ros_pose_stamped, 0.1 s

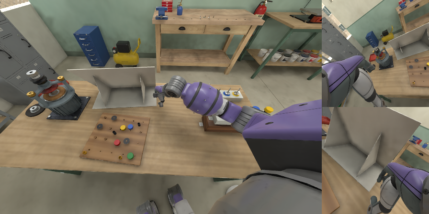R 523 -180 85, 2 16 -99, 99 -10 0, 26, tips 16 18 107, 16 76 107, 6 43 74, -10 40 66. L 339 383 430, 0 0 -100, -100 0 0, 96, tips 15 12 123, 21 -106 124, 4 -106 125, -12 -107 122. Base. Head -24 53. Camera 146 -30 567, 55 -25 -80, -41 -91 0
right_pose: {position: {x: 0.5232, y: -0.1803, z: 0.0846}, orientation: {x: -0.740, y: -0.668, z: -0.061, w: 0.053}}
right_gripper: {position: 0.0263}
right_thumb: {thumb_x: 0.0160, thumb_y: 0.0182, thumb_z: 0.1065}
right_index: {index_x: 0.0164, index_y: 0.0757, index_z: 0.1073}
right_middle: {middle_x: 0.0064, middle_y: 0.0434, middle_z: 0.0738}
right_ring: {ring_x: -0.0096, ring_y: 0.0400, ring_z: 0.0657}
left_pose: {position: {x: 0.3388, y: 0.3825, z: 0.4295}, orientation: {x: -0.707, y: 0.707, z: -0.001, w: 0.000}}
left_gripper: {position: 0.0960}
left_thumb: {thumb_x: 0.0151, thumb_y: 0.0120, thumb_z: 0.1231}
left_index: {index_x: 0.0211, index_y: -0.1057, index_z: 0.1242}
left_middle: {middle_x: 0.0040, middle_y: -0.1062, middle_z: 0.1253}
left_ring: {ring_x: -0.0125, ring_y: -0.1069, ring_z: 0.1215}
base: {forward: 0.0000, left: 0.0000, turn_left: 0.000}
head: {pan: -0.420, tilt: 0.926}

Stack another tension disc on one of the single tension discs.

right_pose: {position: {x: 0.5297, y: -0.1254, z: 0.0806}, orientation: {x: -0.715, y: -0.694, z: -0.060, w: 0.057}}
right_gripper: {position: 0.0264}
right_thumb: {thumb_x: 0.0159, thumb_y: 0.0182, thumb_z: 0.1066}
right_index: {index_x: 0.0164, index_y: 0.0753, index_z: 0.1077}
right_middle: {middle_x: 0.0064, middle_y: 0.0435, middle_z: 0.0733}
right_ring: {ring_x: -0.0097, ring_y: 0.0401, ring_z: 0.0652}
left_pose: {position: {x: 0.3389, y: 0.3825, z: 0.4294}, orientation: {x: -0.707, y: 0.707, z: -0.001, w: 0.000}}
base: {forward: -0.0001, left: 0.0002, turn_left: 0.000}
head: {pan: -0.423, tilt: 0.926}
